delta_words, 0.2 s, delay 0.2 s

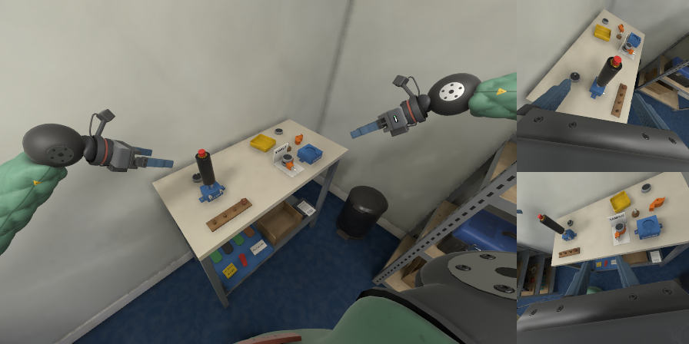R 303 318 505, -63 69 36, 66 24 71, 46. L -296 362 437, 54 62 57, 79 -14 -60, 110. Base. Camera 1422, 0 69 72, 100 0 0

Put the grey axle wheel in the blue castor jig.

R left 91 down 30 away 16 tipaway 2 ccw 12 tipright 4 L up 1 near 1 tipaway 0 B500500500
